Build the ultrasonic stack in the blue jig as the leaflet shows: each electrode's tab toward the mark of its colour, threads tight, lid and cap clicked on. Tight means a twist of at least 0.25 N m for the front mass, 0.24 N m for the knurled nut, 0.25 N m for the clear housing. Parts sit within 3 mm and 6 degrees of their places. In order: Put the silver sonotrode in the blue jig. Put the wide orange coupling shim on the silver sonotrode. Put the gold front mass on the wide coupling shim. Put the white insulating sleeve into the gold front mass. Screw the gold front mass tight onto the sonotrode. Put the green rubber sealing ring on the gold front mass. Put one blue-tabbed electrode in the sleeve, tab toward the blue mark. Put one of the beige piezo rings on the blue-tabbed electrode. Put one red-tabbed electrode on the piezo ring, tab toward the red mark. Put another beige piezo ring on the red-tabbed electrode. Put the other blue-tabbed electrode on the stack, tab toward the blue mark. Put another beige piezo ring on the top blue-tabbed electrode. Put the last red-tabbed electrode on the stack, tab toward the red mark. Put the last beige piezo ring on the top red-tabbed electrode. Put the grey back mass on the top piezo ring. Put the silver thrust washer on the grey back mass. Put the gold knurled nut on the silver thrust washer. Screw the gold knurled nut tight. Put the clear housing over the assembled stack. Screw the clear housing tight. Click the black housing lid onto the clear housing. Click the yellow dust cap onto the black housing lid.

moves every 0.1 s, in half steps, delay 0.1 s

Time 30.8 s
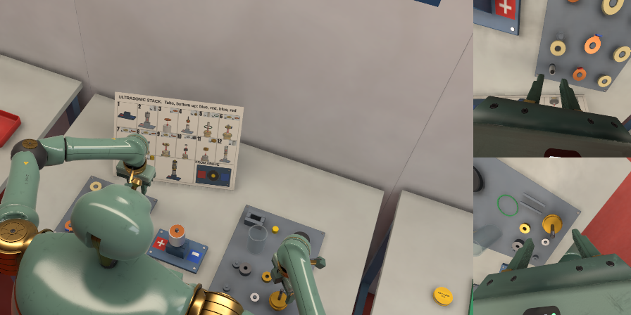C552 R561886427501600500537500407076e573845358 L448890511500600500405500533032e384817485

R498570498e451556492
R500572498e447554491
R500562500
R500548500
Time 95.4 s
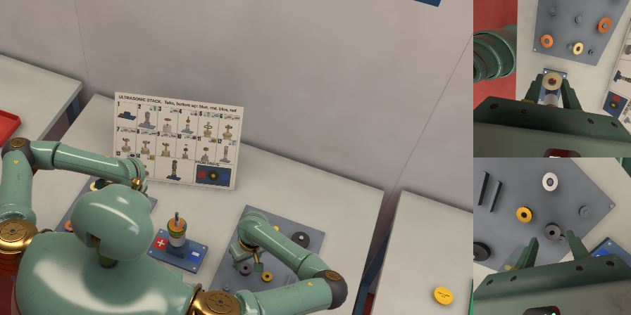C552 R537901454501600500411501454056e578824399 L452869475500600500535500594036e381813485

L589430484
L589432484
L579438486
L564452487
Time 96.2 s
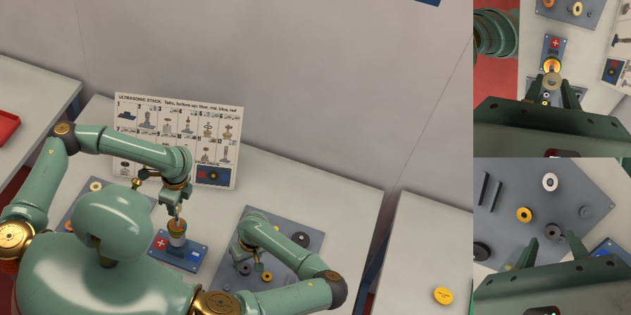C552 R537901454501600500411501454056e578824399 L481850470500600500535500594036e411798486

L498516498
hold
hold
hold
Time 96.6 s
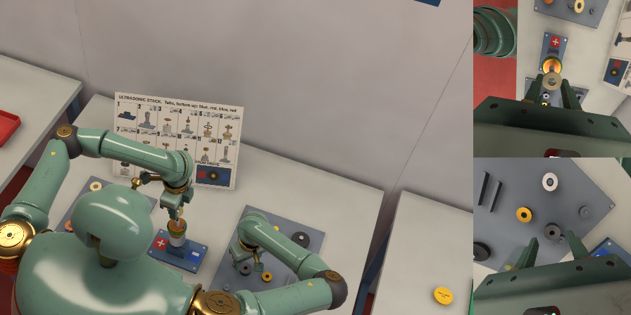C552 R537901454501600500411501454056e578824399 L482854470501600500535500594036e412800486

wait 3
L500500500
L498504498
L498512498
L498520498
L500534500e502532498
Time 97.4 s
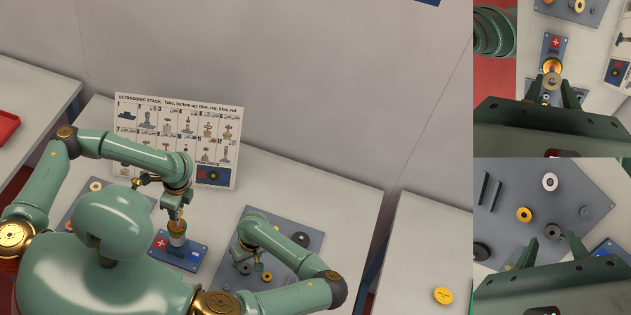C552 R537901454501600500411501454056e578824399 L482856470500600500535500594036e412801486

L500544498e500540498
L500540500e500532498
L498528500e500522498
L498528500
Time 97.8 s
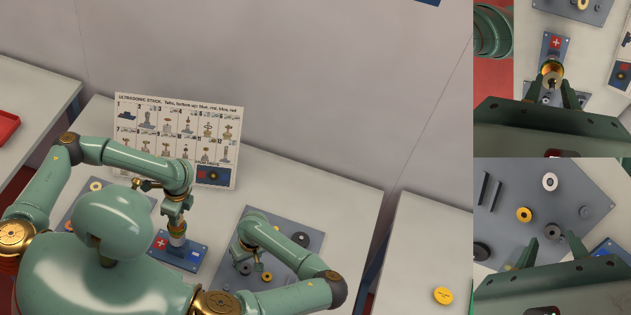C552 R537901454501600500411501454056e578824399 L482864470500600500535500594036e412808486

L498532498
L500530498
L500522498
L500512498
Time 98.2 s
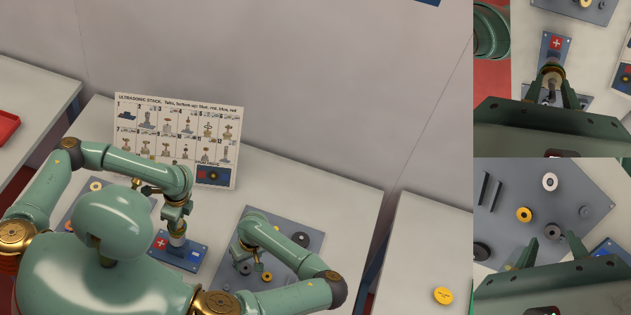C552 R537901454501600500411501454056e578824399 L482870470500600500535500594036e411812485

hold
hold
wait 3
L498500500500498500514
hold
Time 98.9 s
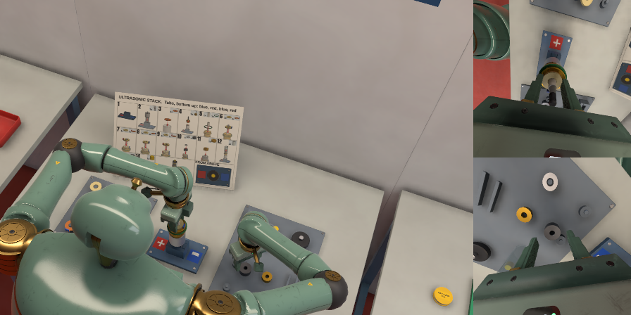C552 R537901454501600500411501454056e578824399 L482871470501600500535500594038e411814485

hold
L500498500
L500496500
L500488500
L498478500
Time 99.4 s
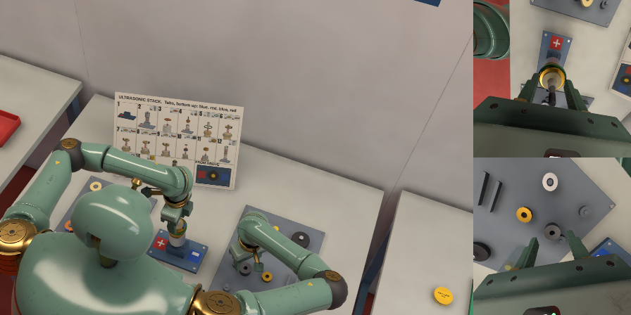C552 R537901454501600500411501454056e578824399 L482871470500600500535500594050e411813485

L496464499500498500500
L490460500500492500506
L477478501500478500500
L461504502500464500500
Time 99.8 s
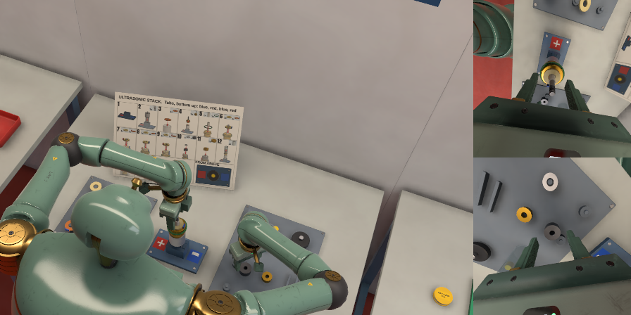C552 R537901454501600500411501454056e578824399 L480864470501600500531500595056e411808486

L444532504500448500500
L429552505500434500500
L421562506500426500500e424530500
L417564507498424500500
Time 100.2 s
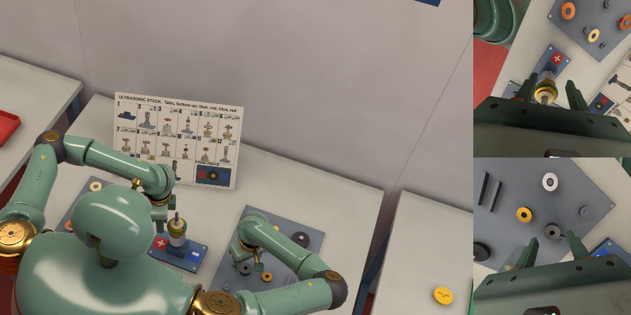C552 R537901454501600500411501454056e578824399 L468872471501600500490500600056e400809487

L417566507498422500500
L415568506500422502500
L417566505500422502500
L417564505500424500500
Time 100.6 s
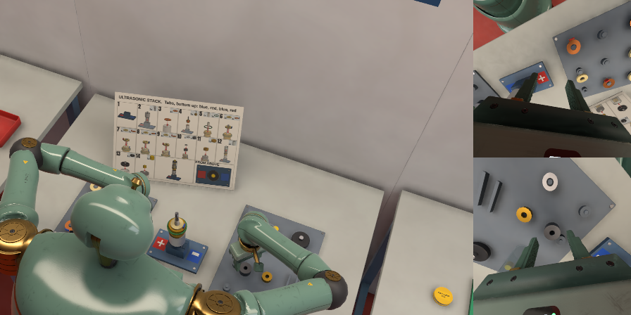C552 R537901454501600500411501454056e578824399 L451886472500600500439500579056e383815485

L425558505500432500500
L436550505500442500500
L456534503500458500500
L473520500500474500500
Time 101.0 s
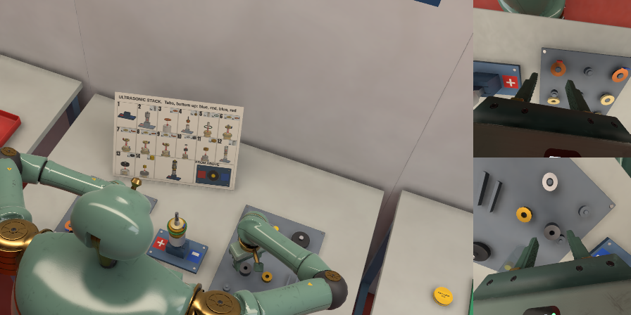C552 R537901454501600500411501454056e578824399 L436897473501600500409501542056e369820480

L488510499
hold
L498500500500500500500
hold
hold
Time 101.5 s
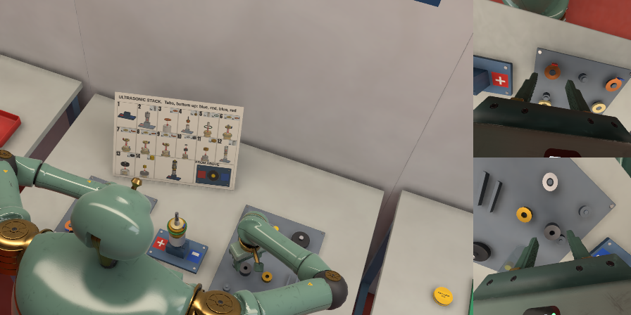C552 R537901454501600500411501454056e578824399 L434899473501600500406501535056e366822478

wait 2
L500510498
L498522498
L497534497
L498540500
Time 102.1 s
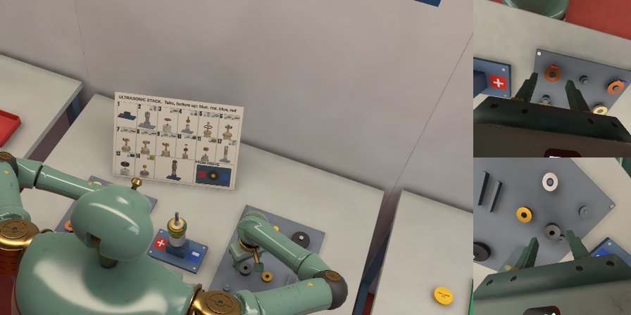C552 R537901454501600500411501454056e578824399 L434902473501600500406501535056e366823478

L500536498
L500526498
hold
hold
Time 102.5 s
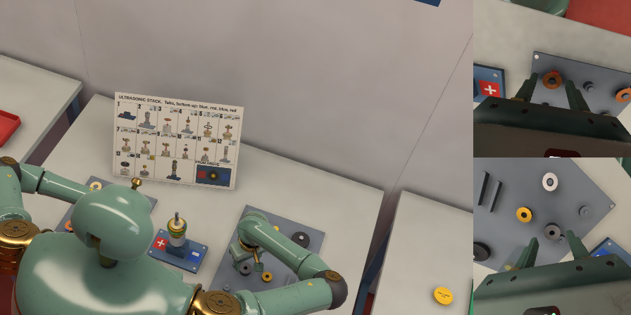C552 R537901454501600500411501454056e578824399 L434909473501600500406501535056e367827477

hold
L500500500500500500477
hold
hold
hold
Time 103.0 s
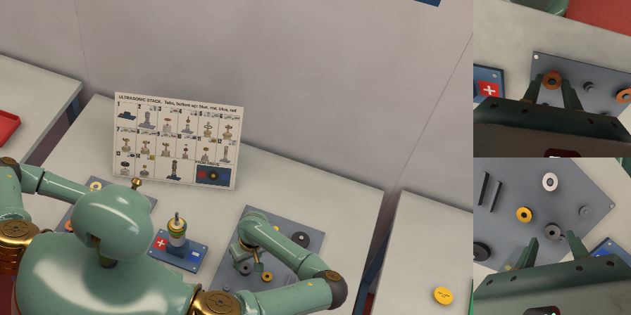C552 R537901454501600500411501454056e578824399 L434909473501600500406501535036e367827477

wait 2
L500486500
L500470500
L502444500500502500500
L506422499500506500500
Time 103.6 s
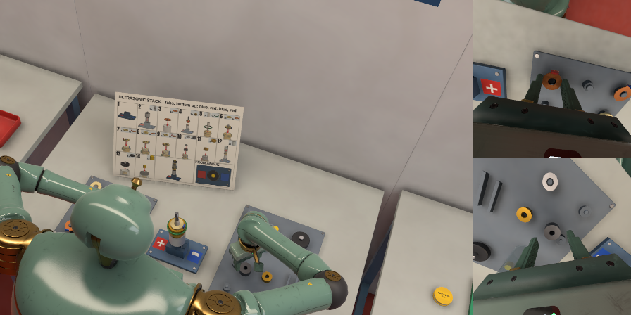C552 R537901454501600500411501454056e578824399 L434906473501600500406501535036e366826477

L515404499500514500500
L527394500500524500500
L543392499500540502500
L556398496500552502500
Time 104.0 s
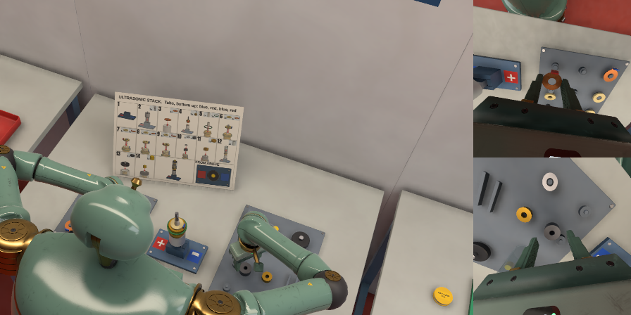C552 R537901454501600500411501454056e578824399 L437888473502600500410501544036e367816480

L571408495500564502500
L581418493500574502500
L590426492500582500500
L594432491500586500500
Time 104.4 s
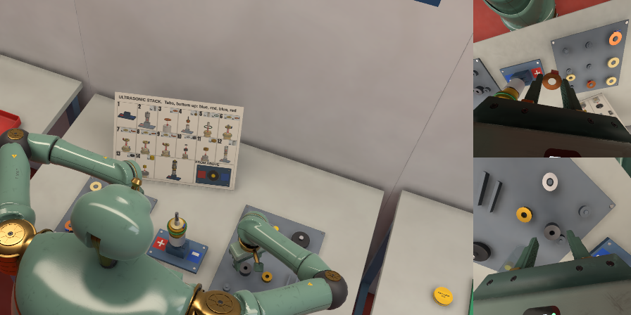C552 R537901454501600500411501454056e578824399 L450869472500600500438500579036e380805486

L594434491500586500500e595484506
L592436491500584500500
L583444493500576498500
L571456495502564498500
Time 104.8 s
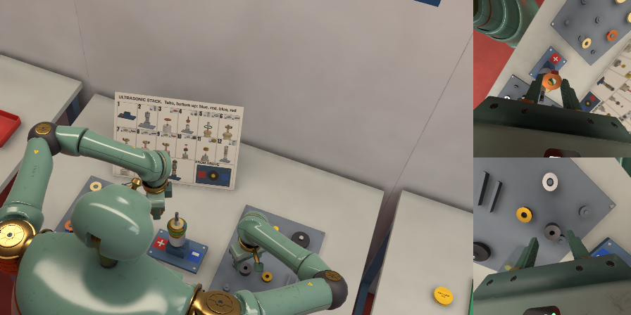C552 R537901454501600500411501454056e578824399 L470855471499600499495501600036e400800487

L548482496500546498500
L529508496500530498500
L513524499500514498500
L504526499
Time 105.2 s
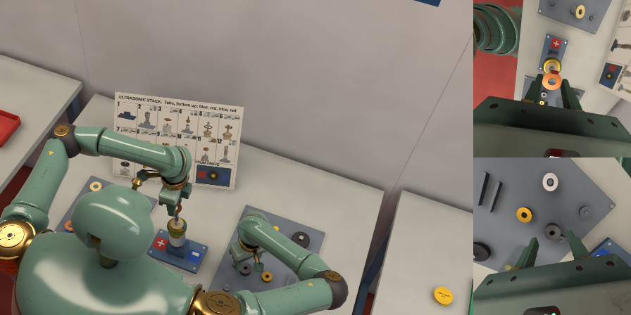C552 R537901454501600500411501454056e578824399 L481850470500600499531500595036e411801486

L500518498500500500500
hold
hold
hold
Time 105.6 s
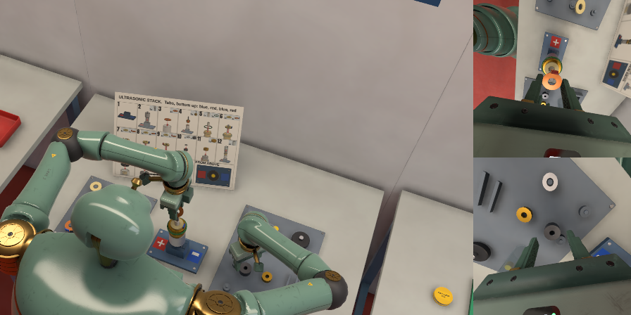C552 R537901454501600500411501454056e578824399 L482854470500600500533500594036e412804486

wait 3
L498500500
L498502500
L498510500
L498518498
L500530498
L500538498e501536496
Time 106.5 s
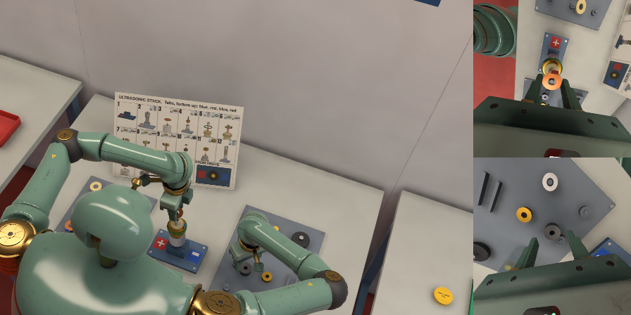C552 R537901454501600500411501454056e578824399 L481856470500600500533500594036e411805486

L500534500
L498522500
L498510500
hold
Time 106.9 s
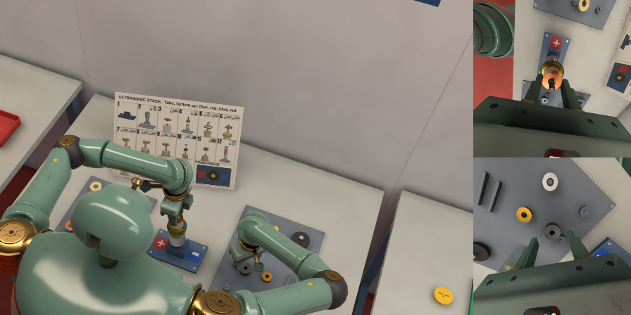C552 R537901454501600500411501454056e578824399 L481863470500600500533500594036e411811485

hold
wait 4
L500504500
L500510500
L500518498
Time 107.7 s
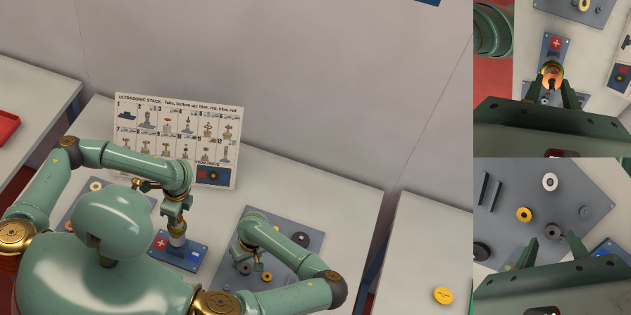C552 R537901454501600500411501454056e578824399 L481864470500600500533500594036e411811485

L500522498
L500524500
L498518498
L498510498
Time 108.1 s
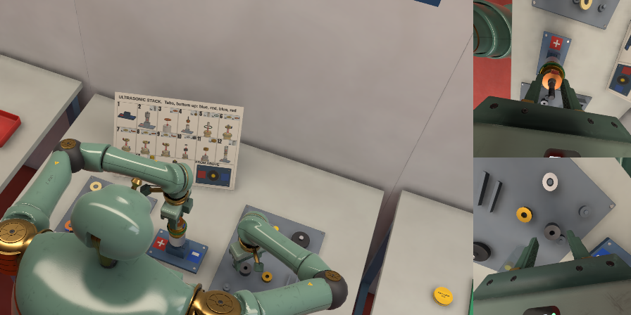C552 R537901454501600500411501454056e578824399 L482868470500600500533500594036e411815485

hold
L500500500
hold
hold
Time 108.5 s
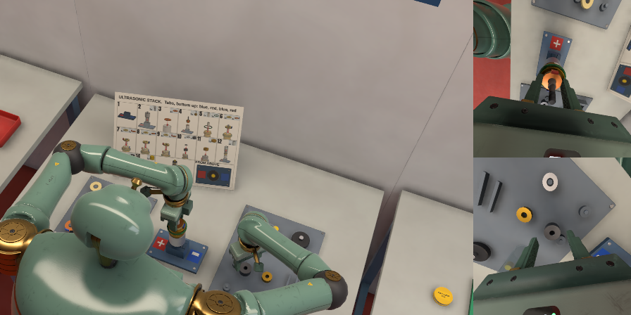C552 R537901454501600500411501454056e578824399 L482870470500600500533500594036e411816484

hold
hold
hold
L498498498
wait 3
L500498500502500500515
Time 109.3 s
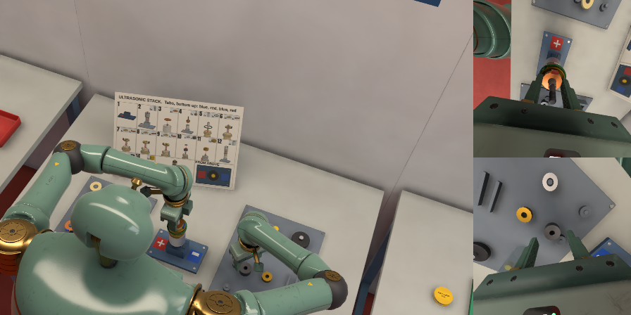C552 R537901454501600500411501454056e578824399 L481869470500600500533500594036e411815485

L500498500502500500514
hold
hold
L500494500
L500482498
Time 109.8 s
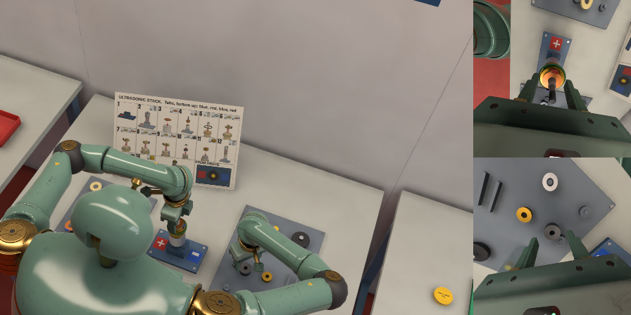C552 R537901454501600500411501454056e578824399 L481869470500600501533499594050e411815485

L498464500498502500500
L493450505498506500500
L483456515496516501506
L471482522493528503500
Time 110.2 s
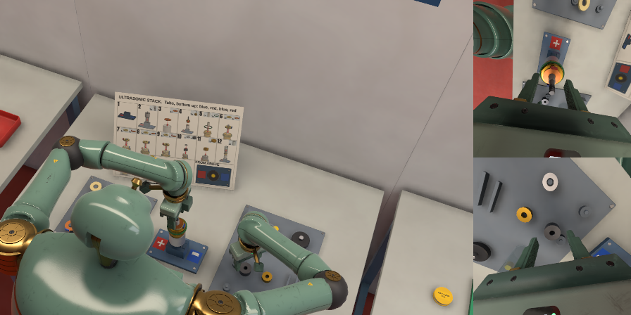C552 R537901454501600500411501454056e578824399 L481863470500600500535500594050e411810485

L460518534489538504500
L448548542485548503500e452562496
L441568549484556501500
L438576552482560500500
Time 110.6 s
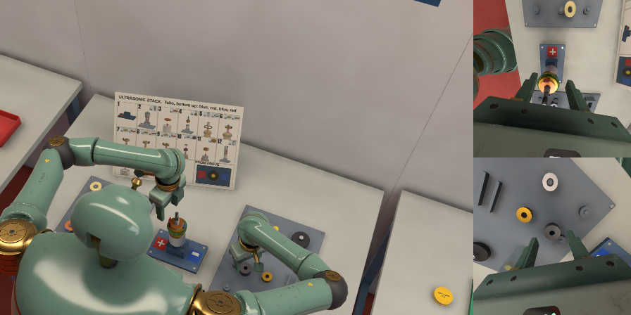C552 R537901454501600500411501454056e578824399 L473865477498600492558507581056e403815486

L438576552482560498500
L436576550482560496500
L436578552481560494500
L436578552479560492500
